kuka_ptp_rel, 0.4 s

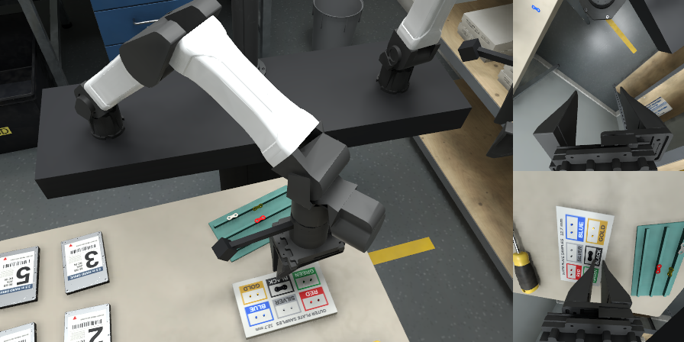R joints 41 45 73 59 93 -55, 420 -43 41, 8 0 -100, -99 -11 -8, 13. L joints -10 8 91 80 90 42, 340 320 198, 2 1 -100, -78 62 -1, 75. Camera 713 -149 726, -58 13 -80, 22 98 1

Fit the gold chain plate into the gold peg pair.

R: PTP_REL {A1 6.55, A2 -12.90, A3 19.83, A4 -4.14, A5 -1.09, A6 0.08}
